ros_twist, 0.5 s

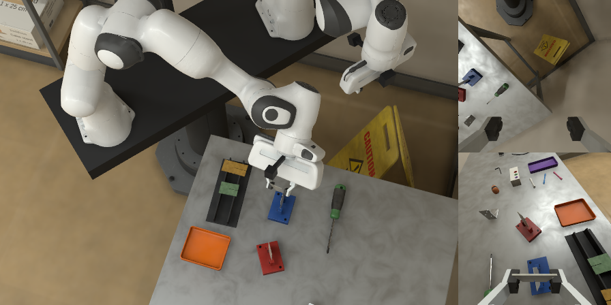R 629 -86 162, 45 -60 -66, -87 -47 -16, 36. L 566 245 321, 0 0 -100, 0 100 0, 80. Camera 1180 -481 1869, -38 18 -91, 53 84 -5

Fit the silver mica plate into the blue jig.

right_twist: {linear: {x: 0.009, y: 0.017, z: -0.022}, angular: {x: -0.46, y: 0.02, z: 0.32}}
right_gripper: {position: 0.026}
left_twist: {linear: {x: 0.000, y: 0.000, z: 0.000}, angular: {x: 0.00, y: 0.00, z: 0.00}}
left_gripper: {position: 0.080}
